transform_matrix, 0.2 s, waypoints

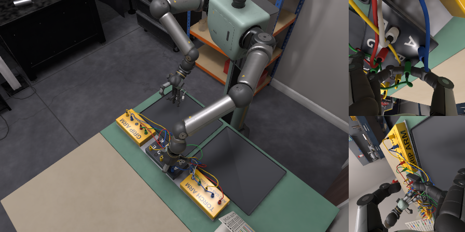R 530 75 150, 81 27 -52, -57 13 -81, 23, tips 0 -21 128, 23 103 129, 0 19 130, -23 102 129. L 688 398 66, 17 -20 -96, 71 70 -1, 7, tips 0 15 128, 23 -91 138, 0 -10 130, -23 -82 143. Base. Camera 913 938 1271, -27 -52 -81, -88 47 -1
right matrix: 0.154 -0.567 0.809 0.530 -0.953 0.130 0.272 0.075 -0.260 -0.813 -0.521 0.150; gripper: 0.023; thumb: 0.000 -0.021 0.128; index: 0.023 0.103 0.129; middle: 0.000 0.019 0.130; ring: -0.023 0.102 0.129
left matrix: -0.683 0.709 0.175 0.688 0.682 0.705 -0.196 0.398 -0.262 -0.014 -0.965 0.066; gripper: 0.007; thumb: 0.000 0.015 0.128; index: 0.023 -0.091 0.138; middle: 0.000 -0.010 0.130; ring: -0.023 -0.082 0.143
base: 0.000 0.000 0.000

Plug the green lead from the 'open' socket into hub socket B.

right matrix: 0.154 -0.567 0.809 0.530 -0.953 0.130 0.272 0.075 -0.259 -0.813 -0.521 0.151; gripper: 0.022; index: 0.023 0.102 0.130; middle: 0.000 0.020 0.130
left matrix: -0.681 0.707 0.188 0.686 0.683 0.707 -0.184 0.398 -0.263 0.003 -0.965 0.064; gripper: 0.000; thumb: 0.000 -0.004 0.116; index: 0.023 -0.084 0.142; middle: 0.000 0.017 0.108; ring: -0.023 -0.079 0.144
base: 0.000 0.000 0.001
